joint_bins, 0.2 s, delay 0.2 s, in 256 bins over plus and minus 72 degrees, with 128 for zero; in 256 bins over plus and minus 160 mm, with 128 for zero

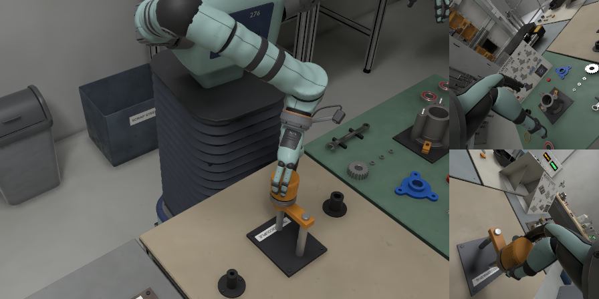R joints 129 44 -121 97 -117 92 -79, 555 -170 184, 0 0 -100, 54 -84 0, 60, tips 12 3 105, 18 76 106, 3 75 105. L joints -8 95 58 121 132 -110 70, 372 389 350, 0 0 -100, -100 0 0, 81, tips 13 10 103, 18 -89 104, 3 -90 105. Torso joints 212. Base. Camera 1123 -684 925, -64 40 -66, 53 85 1

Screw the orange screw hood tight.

127 132 129 132 125 120 122 165 128 129 128 128 130 128 128 132 128 128 128 128 128 128 128 128 255 128 128 128 128 128 128 128 128 128 128 128 128 128
